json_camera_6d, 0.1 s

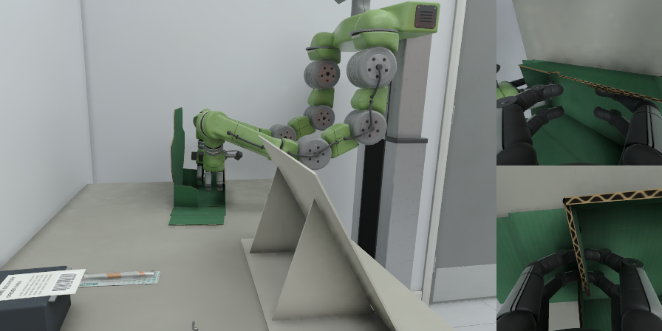R -167 81 1411, -3 98 19, 2 19 -98, 0, tips 18 -1 135, 18 12 135, -18 7 136, -18 -7 136. L -114 54 1239, -4 69 72, 4 72 -69, 42, tips 19 29 131, 18 -29 130, -18 -30 131, -18 30 131. Base. Camera 364, 1 -98 -20
{"right": {"position": [-0.167, 0.081, 1.411], "rotation": [0.999, 0.029, 0.023, 0.017, 0.190, -0.982], "gripper": 0.000, "thumb": [0.018, -0.001, 0.135], "index": [0.018, 0.012, 0.135], "middle": [-0.018, 0.007, 0.136], "ring": [-0.018, -0.007, 0.136]}, "left": {"position": [-0.114, 0.054, 1.239], "rotation": [0.998, 0.003, 0.058, 0.038, 0.723, -0.690], "gripper": 0.042, "thumb": [0.019, 0.029, 0.131], "index": [0.018, -0.029, 0.130], "middle": [-0.018, -0.030, 0.131], "ring": [-0.018, 0.030, 0.131]}, "base": [0.000, 0.000, 0.000]}

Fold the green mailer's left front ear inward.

{"right": {"position": [-0.163, 0.100, 1.417], "rotation": [1.000, 0.014, 0.018, 0.015, 0.200, -0.980], "gripper": 0.000, "thumb": [0.018, 0.007, 0.130], "index": [0.018, 0.005, 0.136], "middle": [-0.018, -0.001, 0.133], "ring": [-0.018, 0.002, 0.133]}, "left": {"position": [-0.125, 0.060, 1.214], "rotation": [0.998, -0.002, 0.060, 0.043, 0.723, -0.690], "gripper": 0.043, "thumb": [0.019, 0.029, 0.131], "index": [0.018, -0.029, 0.130], "middle": [-0.018, -0.029, 0.130], "ring": [-0.018, 0.030, 0.130]}, "base": [0.000, 0.000, 0.000]}
